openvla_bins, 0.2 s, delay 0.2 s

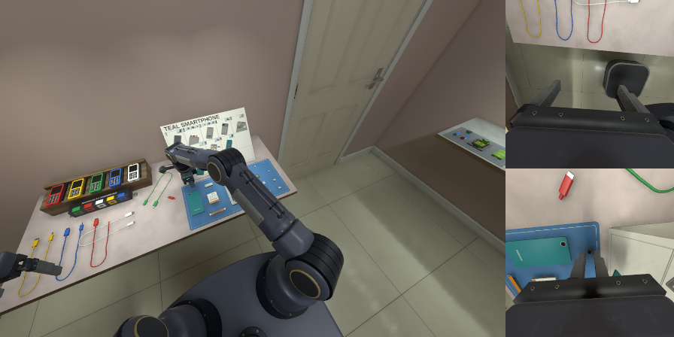R -310 77 861, 0 65 76, -41 -70 59, 16. L -571 286 425, 0 64 76, 92 -31 26, 110. Base. Head -24 50. Camera 736, 0 -64 -77

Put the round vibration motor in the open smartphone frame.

128 130 131 128 128 128 37 128 128 128 128 128 128 255 128 128 128 128 128
